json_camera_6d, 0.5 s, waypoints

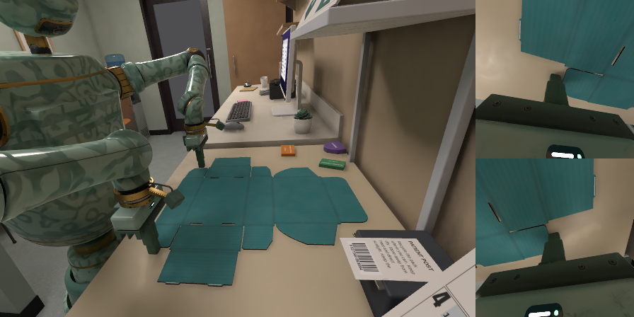R -176 184 482, 9 91 41, -11 42 -90, 0. L -130 19 832, 9 90 43, -11 43 -90, 0. Base. Camera 364, -9 -90 -42
{"right": {"position": [-0.176, 0.184, 0.482], "rotation": [0.990, -0.033, -0.139, -0.112, 0.420, -0.901], "gripper": 0.000}, "left": {"position": [-0.130, 0.019, 0.832], "rotation": [0.990, -0.034, -0.135, -0.107, 0.433, -0.895], "gripper": 0.000}, "base": [0.000, 0.000, 0.000]}

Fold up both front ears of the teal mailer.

{"right": {"position": [-0.175, 0.167, 0.484], "rotation": [0.989, -0.031, -0.143, -0.101, 0.558, -0.823], "gripper": 0.000}, "left": {"position": [-0.131, 0.023, 0.827], "rotation": [0.990, -0.032, -0.135, -0.108, 0.426, -0.898], "gripper": 0.000}, "base": [0.000, 0.000, 0.000]}
